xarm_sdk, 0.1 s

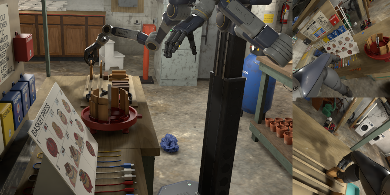R 424 -666 120, -1 1 -100, 94 -35 -1, 5, tips 15 37 124, 23 56 126, 6 57 125, -10 40 62, -21 39 56. L 371 298 384, 0 0 -100, -100 0 0, 96, tips 15 12 123, 21 -106 124, 4 -106 125, -13 -107 122, -28 -104 102. Base. Camera 991 1280 621, -42 -84 -34, -90 43 4
right.set_servo_cartesian([423.6, -666.1, 119.8, -179.6, -0.2, 69.4])
right.set_gripper_position(45)
right.move_thumb(14.7, 36.5, 124.1)
right.move_index(23.4, 56.4, 125.7)
right.move_middle(6.4, 56.7, 125.3)
right.move_ring(-9.6, 40.1, 62.0)
right.move_little(-20.8, 39.4, 56.3)
left.set_servo_cartesian([370.9, 298.3, 384.1, -179.9, -0.1, -90.3])
left.set_gripper_position(850)
left.move_thumb(15.1, 12.0, 123.1)
left.move_index(21.1, -105.7, 124.2)
left.move_middle(4.0, -106.2, 125.3)
left.move_ring(-12.5, -106.9, 121.5)
left.move_little(-28.1, -104.4, 102.2)
base.move(0.0, 0.0, 0.0)

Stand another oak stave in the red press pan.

right.set_servo_cartesian([426.5, -652.9, 149.3, -179.6, 0.4, 71.2])
right.set_gripper_position(0)
right.move_thumb(16.5, 52.4, 118.6)
right.move_index(21.9, 49.0, 123.1)
right.move_middle(6.0, 48.7, 121.5)
right.move_ring(-9.6, 40.1, 59.5)
right.move_little(-20.8, 39.4, 55.0)
left.set_servo_cartesian([370.8, 298.2, 384.2, -179.8, -0.2, -90.3])
base.move(-0.1, -0.1, 0.0)
